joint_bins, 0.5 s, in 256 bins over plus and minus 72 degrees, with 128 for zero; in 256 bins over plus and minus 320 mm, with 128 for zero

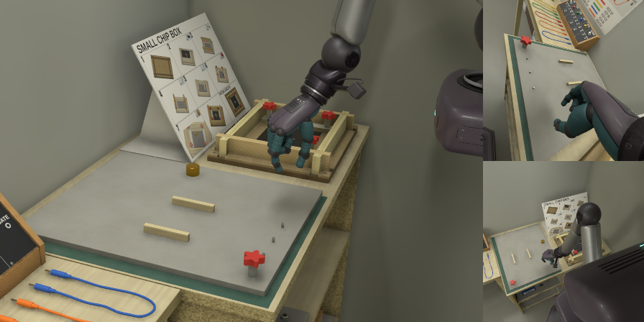R joints 9 42 10 129 -50 -23 4, 416 88 103, -3 -3 -100, 71 70 -4, 19, tips 15 23 124, 15 71 125, 6 44 74, -10 40 66, -21 39 60. Torso joints 843. Base. Camera 134 1230 630, 29 -87 -41, -94 -34 4

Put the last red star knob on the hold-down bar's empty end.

70 131 118 116 193 132 121 51 128 128 128 128 128 128 128 128 128 128 128 128 128 128 128 128 128 128 128
